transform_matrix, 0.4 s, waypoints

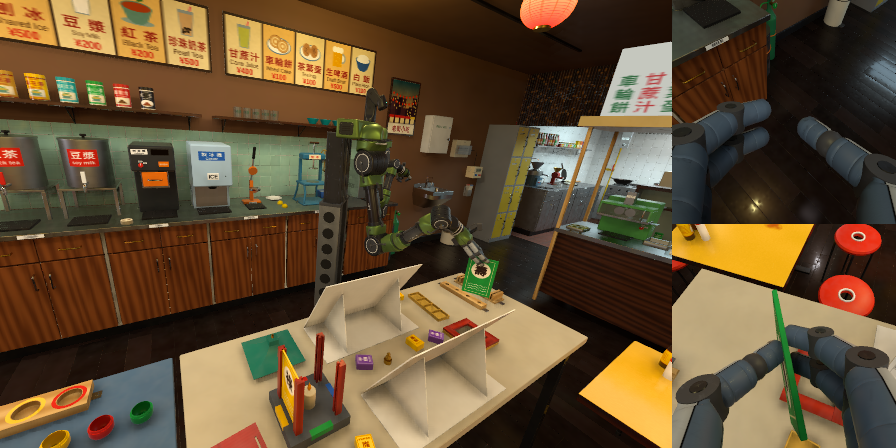R 571 -443 295, 69 -33 -64, -39 -92 5, 0, tips 0 -7 144, 12 7 146, -12 8 146. L 263 684 411, 9 82 -56, 99 -10 0, 20, tips 0 19 145, 12 -18 147, -12 -18 146. Base. Camera 198 -1524 722, -18 93 -31, 97 22 7
right matrix: 0.609 -0.386 0.693 0.571 -0.211 -0.921 -0.328 -0.443 0.765 0.054 -0.642 0.295; gripper: 0.000; thumb: 0.000 -0.007 0.144; index: 0.012 0.007 0.146; middle: -0.012 0.008 0.146
left matrix: 0.053 0.995 0.087 0.263 0.558 -0.102 0.823 0.684 0.828 0.005 -0.561 0.411; gripper: 0.020; thumb: 0.000 0.019 0.145; index: 0.012 -0.018 0.147; middle: -0.012 -0.018 0.146
base: 0.000 0.000 0.000

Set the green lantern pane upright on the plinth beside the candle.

right matrix: 0.425 -0.792 0.438 0.473 -0.482 -0.608 -0.631 -0.576 0.766 0.057 -0.640 0.318; thumb: 0.000 0.020 0.127; index: 0.012 -0.015 0.134; middle: -0.012 -0.016 0.133
left matrix: 0.054 0.995 0.087 0.263 0.559 -0.102 0.823 0.683 0.828 0.004 -0.561 0.411; thumb: 0.000 0.019 0.146; middle: -0.012 -0.018 0.147
